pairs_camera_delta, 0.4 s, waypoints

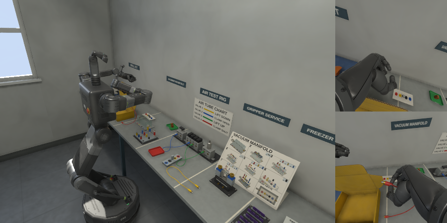R -379 -172 1782, -21 43 88, 95 -11 28, 0, tips 17 36 106, 19 57 108, 7 46 62, -10 44 55, -22 42 50. L -352 -319 2014, 69 73 -1, -40 37 -84, 7, tips 18 -31 107, 18 -63 108, 6 -43 74, -10 -41 66, -21 -39 60. Base. Camera 924, 3 -91 -41

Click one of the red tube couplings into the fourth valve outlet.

R: position x=+4 y=-94 z=-46 rotation rx=+0.3 ry=+3.4 rz=+1.8 thumb thumb_x=+2 thumb_y=+12 thumb_z=-8 index index_x=+3 index_y=-13 index_z=-9 middle middle_x=+0 middle_y=+0 middle_z=+0 ring ring_x=+0 ring_y=+0 ring_z=+0 little little_x=+0 little_y=+1 little_z=+0 | L: position x=+0 y=+0 z=+0 rotation rx=+0.1 ry=+0.0 rz=-0.1 grip=+1 thumb thumb_x=+0 thumb_y=+0 thumb_z=+0 index index_x=+0 index_y=+0 index_z=+0 middle middle_x=+0 middle_y=+0 middle_z=+0 ring ring_x=+0 ring_y=+0 ring_z=+0 little little_x=+0 little_y=+0 little_z=+0 | base forward=+0 left=+0 turn_left=+0.0
